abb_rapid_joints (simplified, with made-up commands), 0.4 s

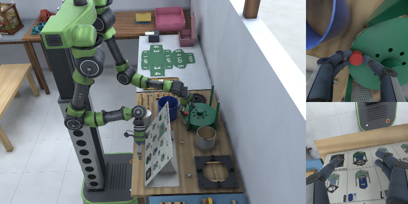R joints -1 -29 129 -41 -101 -92, 270 -290 139, 0 0 -100, 9 100 0, 87, tips 0 -53 146, 12 52 147, -12 52 147. L joints -23 12 81 -25 -61 -139, 571 60 85, 0 0 -100, 98 22 0, 23, tips 0 20 145, 12 -20 147, -12 -20 146. Torso joints 727. Base. Camera 355 -1270 1327, 0 76 -65, 100 -3 -4
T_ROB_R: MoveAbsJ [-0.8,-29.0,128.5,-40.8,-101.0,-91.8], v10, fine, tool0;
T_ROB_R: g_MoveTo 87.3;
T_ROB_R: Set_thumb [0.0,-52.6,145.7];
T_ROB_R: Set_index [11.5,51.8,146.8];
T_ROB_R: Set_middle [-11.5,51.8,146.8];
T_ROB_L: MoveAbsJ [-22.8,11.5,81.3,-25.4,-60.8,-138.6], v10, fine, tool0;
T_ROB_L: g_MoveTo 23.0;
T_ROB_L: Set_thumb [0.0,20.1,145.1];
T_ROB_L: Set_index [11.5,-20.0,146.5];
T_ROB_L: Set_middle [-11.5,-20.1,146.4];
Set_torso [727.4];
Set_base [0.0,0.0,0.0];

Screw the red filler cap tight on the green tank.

T_ROB_R: g_MoveTo 88.1;
T_ROB_R: Set_thumb [0.0,-52.9,145.7];
T_ROB_R: Set_index [11.5,52.4,146.7];
T_ROB_R: Set_middle [-11.5,52.4,146.7];
T_ROB_L: MoveAbsJ [-23.7,12.8,79.6,-30.1,-65.0,-129.1], v50, fine, tool0;
T_ROB_L: g_MoveTo 29.9;
T_ROB_L: Set_thumb [0.0,24.1,145.2];
T_ROB_L: Set_index [11.5,-24.2,146.6];
T_ROB_L: Set_middle [-11.5,-24.0,146.6];
Set_base [-0.1,0.1,0.0];
